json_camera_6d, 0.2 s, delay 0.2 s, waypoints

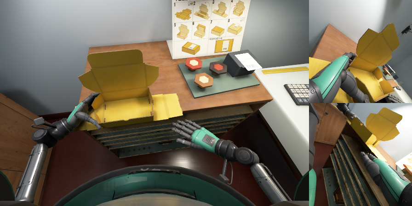R 154 177 585, -21 37 91, -74 -66 9, 29, tips 55 104 74, 27 143 97, 4 153 102, -18 145 97, -40 123 85. L -212 25 555, 98 -3 18, 12 85 -51, 96, tips 15 33 109, 21 -127 109, 4 -126 112, -13 -123 111, -28 -119 91. Base. Head 0 54. Camera 1358, 0 -54 -84
{"right": {"position": [0.154, 0.177, 0.585], "rotation": [-0.636, 0.651, -0.414, -0.741, -0.664, 0.094], "gripper": 0.029, "thumb": [0.055, 0.104, 0.074], "index": [0.027, 0.143, 0.097], "middle": [0.004, 0.153, 0.102], "ring": [-0.018, 0.145, 0.097], "little": [-0.040, 0.123, 0.085]}, "left": {"position": [-0.212, 0.025, 0.555], "rotation": [0.137, -0.526, -0.839, 0.118, 0.850, -0.514], "gripper": 0.096, "thumb": [0.015, 0.033, 0.109], "index": [0.021, -0.127, 0.109], "middle": [0.004, -0.126, 0.112], "ring": [-0.013, -0.123, 0.111], "little": [-0.028, -0.119, 0.091]}, "base": [0.000, 0.000, 0.000], "head": [0.000, 0.949]}

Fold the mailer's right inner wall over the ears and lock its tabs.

{"right": {"position": [0.143, 0.128, 0.569], "rotation": [-0.616, 0.664, -0.423, -0.757, -0.647, 0.088], "gripper": 0.029, "thumb": [0.055, 0.104, 0.074], "index": [0.026, 0.143, 0.097], "middle": [0.004, 0.153, 0.103], "ring": [-0.018, 0.145, 0.097], "little": [-0.040, 0.123, 0.084]}, "left": {"position": [-0.210, 0.029, 0.562], "rotation": [0.088, -0.549, -0.831, 0.120, 0.834, -0.538], "gripper": 0.096, "thumb": [0.015, 0.030, 0.111], "index": [0.020, -0.124, 0.110], "middle": [0.004, -0.126, 0.111], "ring": [-0.013, -0.122, 0.112], "little": [-0.028, -0.119, 0.091]}, "base": [0.000, 0.000, 0.000], "head": [0.000, 0.949]}
